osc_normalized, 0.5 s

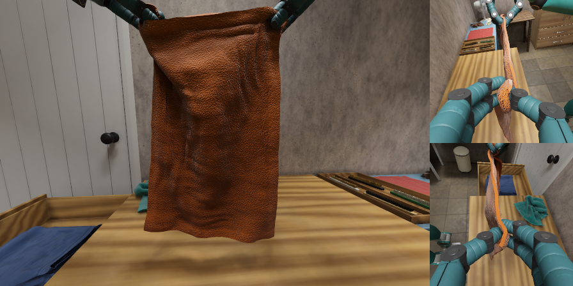R 457 -101 1261, 13 70 -70, 98 0 18, 0, tips 0 -7 145, 12 5 147, -12 6 148. L 456 101 1258, 10 -84 -53, -98 0 -18, 0, tips 0 9 145, 12 -2 147, -12 -1 147. Base. Head 0 9. Camera 201 1 1101, 99 0 -15, 0 -100 0

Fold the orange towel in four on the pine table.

[0.000, 0.000, 0.000, 0.000, 0.000, 0.000, 1.00, 0.000, 0.000, 0.000, 0.000, 0.000, 0.000, 0.000, 0.000, 0.000, 0.000, 0.000, 0.000, 0.000, 0.000, 0.000, 1.00, 0.000, 0.000, 0.000, 0.000, 0.000, 0.000, 0.000, 0.000, 0.000, -0.054, -0.512, 0.066, 0.000, 0.000]
